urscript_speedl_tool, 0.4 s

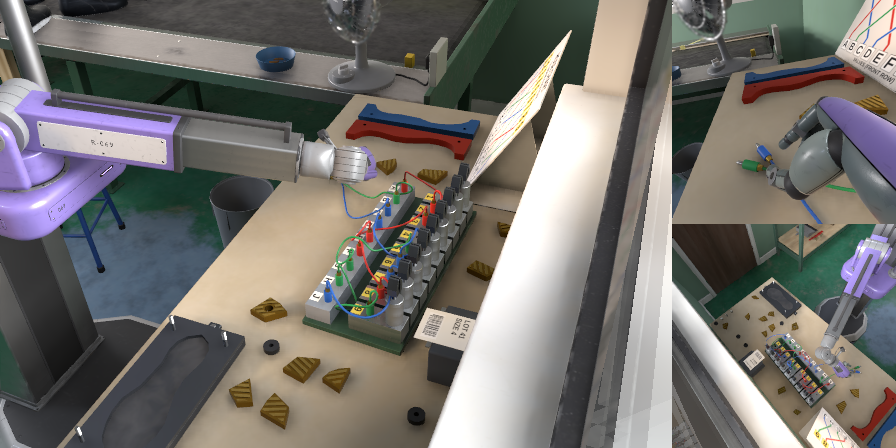R -23 912 1395, -46 71 54, 76 0 65, 9, tips 15 28 122, 15 67 123, 6 37 87, -9 31 79, -18 32 70. Base. Camera 962, -3 61 79, 100 4 0

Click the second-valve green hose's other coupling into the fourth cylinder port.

speedl(in_tool([0.031, -0.005, 0.091, -0.02, 0.01, -0.21]), a=5)
rq_move(255)
set_thumb([0.002, 0.011, -0.002])
set_index([0.002, -0.011, -0.001])
set_middle([0.000, -0.001, -0.003])
set_ring([0.000, 0.000, 0.000])
set_little([0.001, -0.001, -0.003])
set_base([0.000, 0.000, 0.000])
